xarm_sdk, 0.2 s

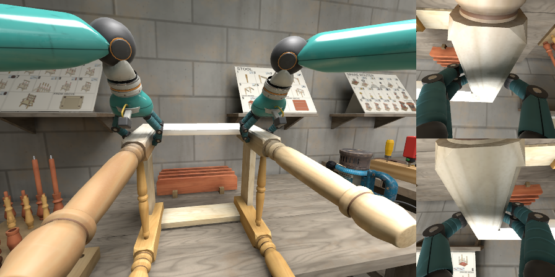R 628 -297 1025, 60 -9 -79, 11 99 -3, 46, tips 0 -31 145, 12 32 146, -12 31 147. L 657 46 1024, 60 -7 -79, 12 99 0, 46, tips 0 31 145, 12 -32 146, -12 -32 147. Base. Head -15 8. Camera 198 -24 1087, 96 -25 -15, -25 -97 0
right.set_servo_cartesian([628.3, -296.5, 1024.5, -177.7, 37.5, 175.1])
right.set_gripper_position(308)
right.move_thumb(0.0, -31.3, 144.8)
right.move_index(11.5, 31.6, 146.2)
right.move_middle(-11.5, 31.3, 146.6)
left.set_servo_cartesian([657.0, 46.5, 1023.6, 179.8, 37.4, 173.3])
left.set_gripper_position(307)
left.move_thumb(0.0, 30.8, 144.9)
left.move_index(11.5, -32.0, 146.2)
left.move_middle(-11.5, -31.8, 146.7)
base.move(0.0, 0.0, 0.0)
head.move(-14.7, 8.4)

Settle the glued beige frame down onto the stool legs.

right.set_servo_cartesian([629.3, -296.8, 1025.6, -177.5, 37.8, 175.1])
right.set_gripper_position(208)
right.move_thumb(0.0, -1.0, 133.6)
right.move_index(11.5, 6.7, 138.9)
right.move_middle(-11.5, 5.5, 138.6)
left.set_servo_cartesian([658.0, 46.2, 1025.7, 179.9, 37.7, 173.5])
left.set_gripper_position(207)
left.move_thumb(0.0, 0.5, 133.6)
left.move_index(11.5, -6.3, 139.2)
left.move_middle(-11.5, -6.0, 139.3)
base.move(0.1, 0.2, 0.0)
